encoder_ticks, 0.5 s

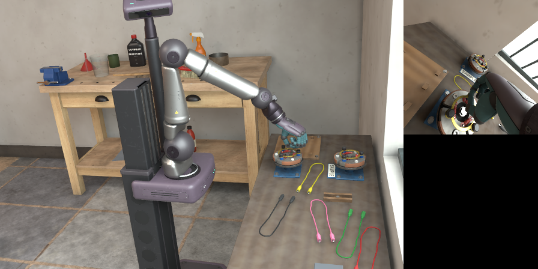R joints 7 4 26 120 -31 24 42, 472 116 84, 0 0 -100, 100 2 0, 0, tips 17 41 107, 20 52 108, 6 44 74, -10 40 66, -21 39 59. Torso joints 571. Base. Camera 662 -1427 829, -31 87 -39, 95 29 -10
2123,2093,2340,3413,1693,2317,2528,0,17,41,107,20,52,108,6,44,74,-10,40,66,-21,39,59,571,0,0,2048

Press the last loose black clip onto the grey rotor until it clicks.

2083,2037,2375,3484,1640,2326,2655,0,19,53,99,22,40,100,6,44,68,-10,40,61,-20,39,55,571,0,0,2048
